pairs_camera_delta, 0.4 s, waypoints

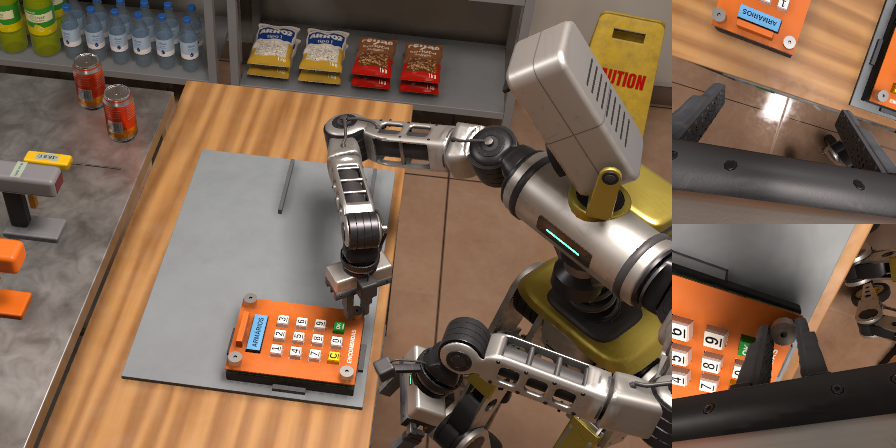R 38 159 1840, -3 71 70, 91 -27 32, 23. L 78 294 1468, -46 62 63, 3 -70 71, 110. Base. Camera 1472, 3 -71 -70

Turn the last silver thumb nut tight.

R: rotation rx=-0.1 ry=+1.3 rz=+1.3 grip=-6 | L: position x=+0 y=+0 z=+0 | base forward=+0 left=+0 turn_left=+0.0
